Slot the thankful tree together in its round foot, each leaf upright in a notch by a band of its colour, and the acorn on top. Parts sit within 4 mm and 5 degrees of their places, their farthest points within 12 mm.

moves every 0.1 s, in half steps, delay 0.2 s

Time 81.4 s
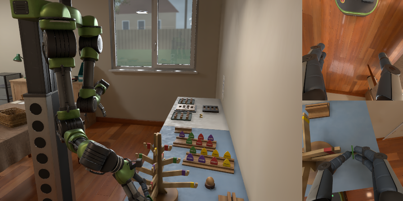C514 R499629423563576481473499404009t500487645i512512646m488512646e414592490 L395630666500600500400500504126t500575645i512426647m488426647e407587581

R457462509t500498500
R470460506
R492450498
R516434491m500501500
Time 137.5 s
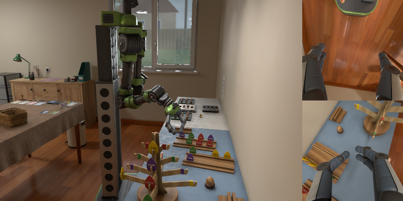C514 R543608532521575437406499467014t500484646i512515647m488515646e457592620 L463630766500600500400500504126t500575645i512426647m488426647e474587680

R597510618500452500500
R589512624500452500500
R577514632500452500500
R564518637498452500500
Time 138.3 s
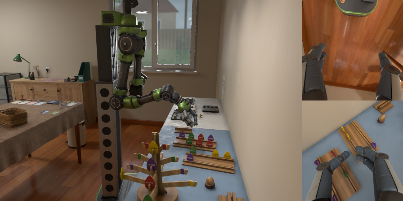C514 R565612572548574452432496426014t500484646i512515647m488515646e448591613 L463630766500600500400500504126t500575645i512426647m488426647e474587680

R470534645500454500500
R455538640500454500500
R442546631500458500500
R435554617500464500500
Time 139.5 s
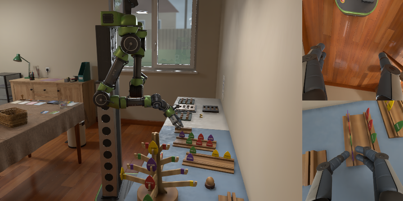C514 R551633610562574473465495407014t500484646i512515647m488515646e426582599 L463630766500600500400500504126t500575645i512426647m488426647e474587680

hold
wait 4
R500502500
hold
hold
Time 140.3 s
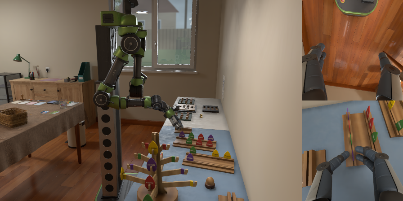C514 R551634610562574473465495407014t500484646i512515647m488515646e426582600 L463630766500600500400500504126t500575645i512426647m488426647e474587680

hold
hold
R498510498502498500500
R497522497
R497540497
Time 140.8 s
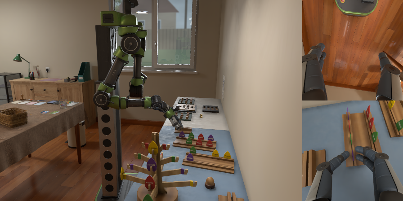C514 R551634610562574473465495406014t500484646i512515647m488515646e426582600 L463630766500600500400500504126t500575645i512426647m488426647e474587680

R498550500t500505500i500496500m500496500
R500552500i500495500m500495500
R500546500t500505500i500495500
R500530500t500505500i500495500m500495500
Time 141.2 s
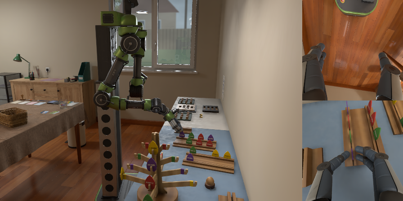C514 R551642610562574474466496406007t500488646i512512647m488512647e426582601 L463630766500600500400500504126t500575645i512426647m488426647e474587680

Rt500505500i500495500m500495500
R498506500t500505500i500495500m500495500
R498500500t500502499i500499499m500499499
R498492500t500513493i500490495m500490495
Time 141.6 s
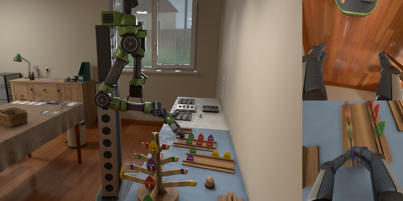C514 R551644610562574474466496406000t500491646i512508647m488508647e427583601 L463630766500600500400500504126t500575645i512426647m488426647e474587680

R500480500t500525484i500480489m500481489
R503460497t500532477i500474485m500474485
R508442492t500530479i500474485
R520424476500504500500
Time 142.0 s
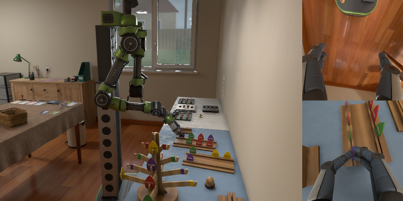C514 R551642610562574474466496406000t500494644i512508646m488507646e427582601 L463630766500600500400500504126t500575645i512426647m488426647e474587680

R534410458500510500500
R545400436500518500500
R551396419502526500500
R550398403500532498500
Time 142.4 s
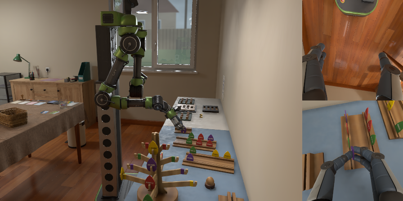C514 R555630605561574472462496407000t500494644i512508646m488507646e429584605 L462630766500600500400500504126t500575645i512426647m488426647e474587680

R547402392500536498500
R535408381500540498500
R524414374500540498500
R507426366502540500500
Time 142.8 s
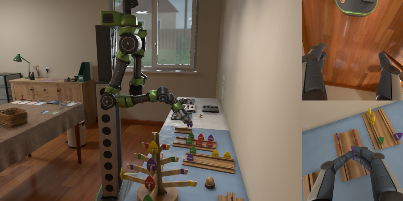C514 R563613587555574461444497417000t500494644i512508646m488507646e439588611 L463630766500600500400500504126t500575645i512426647m488426647e474587680

R491436363502540500500
R474446359500542500500t500528481
R457456359500542498500
R442466362500542498500
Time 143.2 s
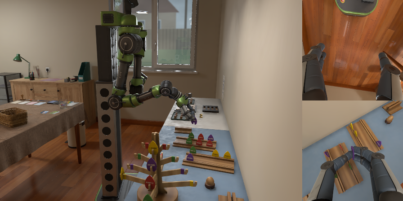C514 R563604568547575453430498429000t500494644i512508646m488507646e450591614 L463630766500600500400500504126t500575645i512426647m488426647e474587680

R429476367500540498500
R418484371500540500500
R408492377500540500500
R402500380500542500500
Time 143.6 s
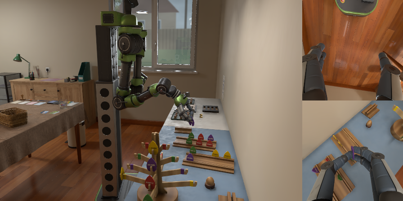C514 R554599547536575444416500445000t500494644i512508646m488507646e456592617 L463630766500600500400500504126t500575645i512426647m488426647e474587680

R398504385500542500500
R394508388500542500500
R391510392500540500500
R388512395500540500500
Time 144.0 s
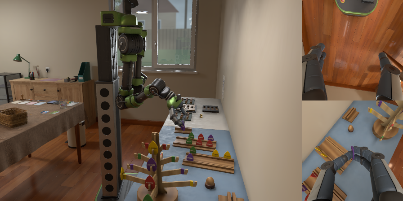C514 R536600526522575438406500467000t500494644i512508646m488507646e461592619 L463630766500600500400500504126t500575645i512426647m488426647e474587680

R386514397500540500500i500473484
R385516399502540498500
R383514398502542498500
R383514398502542500500
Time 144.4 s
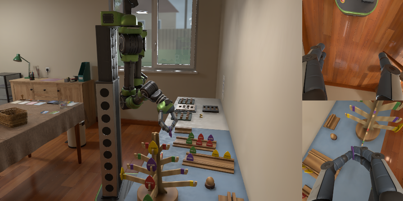C514 R519602510509576435401501487000t500494644i512507646m488507646e466593618 L463630766500600500400500504126t500575645i512426647m488426647e474587680

R386514397500542500500
R386512397500540500500
R388510395500540500500
R390506394500538500500
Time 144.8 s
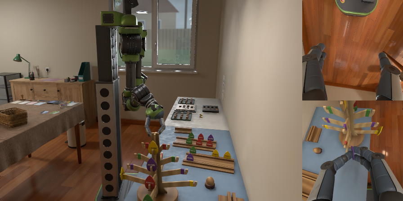C514 R501604494496576435400502509000t500494644i512507646m488507646e470594611 L463630766500600500400500504126t500575645i512426647m488426647e474587680

R395504393500534500500
R408500398500526500500
R423498405500518500500
R446498422
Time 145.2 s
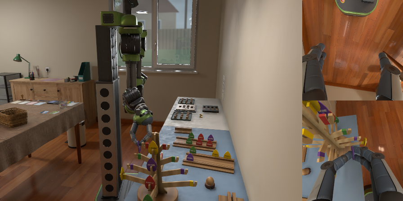C514 R487605479486577437403502524000t500494644i512507646m488507646e472594598 L463630766500600500400500504126t500575645i512426647m488426647e474587680

R466502441t500527482m500474485
R487510464
R502518482500502500500
R505518495
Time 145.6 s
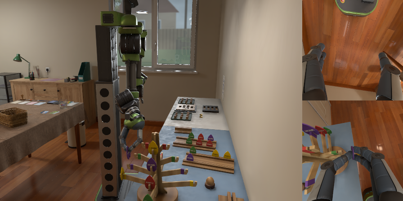C514 R480605468483577438404502529000t500494644i512507646m488507646e472593589 L463630766500600500400500504126t500575645i512426647m488426647e474587680

R504514499
R502508502
R502506502
hold
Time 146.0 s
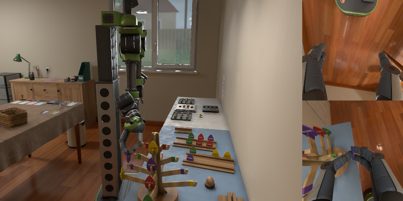C514 R481608467483577438404502529000t500494644i512507646m488507646e472593589 L463630766500600500400500504126t500575645i512426647m488426647e474587680

hold
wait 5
R499496504
hold
hold
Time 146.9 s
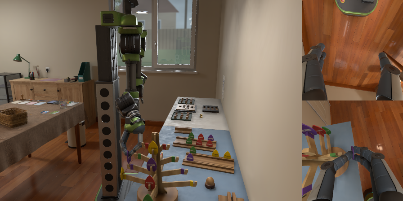C514 R481608467483577438404502529000t500494644i512507646m488507646e472593589 L463630766500600500400500504126t500575645i512426647m488426647e474587680

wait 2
R498502502500500502500
R498504502
R498506502501500504500
R498506502501502504500
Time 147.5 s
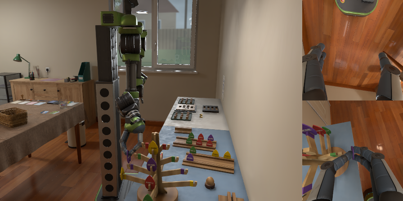C514 R481608468482577438404502529000t500494644i512507646m488507646e472593589 L463630766500600500400500504126t500575645i512426647m488426647e474587680

R498506500501502504500
R500508500t500527483i500473483m500473484
R502510500502500502500
R504512501502500502500
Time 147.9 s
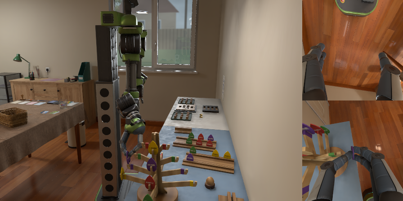C514 R481610467480577439405499530000t500494644i512507646m488507646e472593589 L463630766500600500400500504126t500575645i512426647m488426647e474587680

R504512501501500504500
R504512501501500504500
R504512501501500506500
R503514503
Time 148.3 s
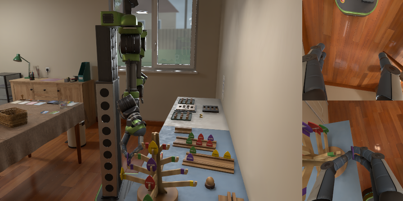C514 R481612467479577439405497530000t500494644i512507646m488507646e473593589 L463630766500600500400500504126t500575645i512426647m488426647e474587680

R504516501501500506500
R502516500503500507500
R502516500
R500514502
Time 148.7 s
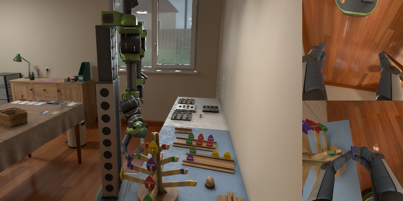C514 R482614467476576440405494530000t500494644i512507646m488507646e473593589 L463630766500600500400500504126t500575645i512426647m488426647e474587680

R500514502
hold
R500508502
hold
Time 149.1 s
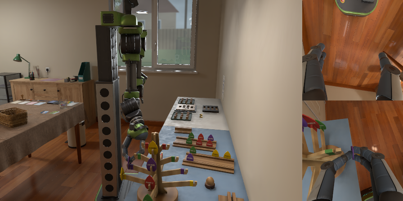C514 R482616467475576440405493530000t500494644i512507646m488507646e473593589 L463630766500600500400500504126t500575645i512426647m488426647e474587680

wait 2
Rt500514493i500485493m500486493
R498500502500498500500t500501500i500499500m500499500
R498500502499494496500t500499500i500501500m500501500
R498498502498490489500t500498500i500503500m500503500
